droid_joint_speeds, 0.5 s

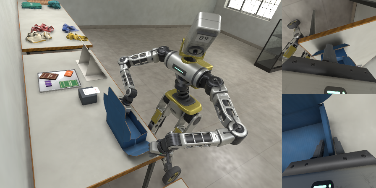R joints 61 37 -94 108 -145 74 -96, 450 -128 24, 44 -3 -90, -6 -100 0, 32. L joints 68 61 -78 90 -81 70 -99, 468 274 112, 5 -39 -92, 83 -49 25, 0. Torso joints 427. Base. Camera 922 635 892, -53 -62 -58, -82 56 14

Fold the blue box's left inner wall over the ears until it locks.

[0.00, 0.00, 0.00, 0.00, 0.00, 0.00, 0.00, 0.71, -0.13, -0.05, -0.04, -0.14, 0.22, -0.22, -0.45, 1.00, 0.000, 0.000, 0.000, 0.000]
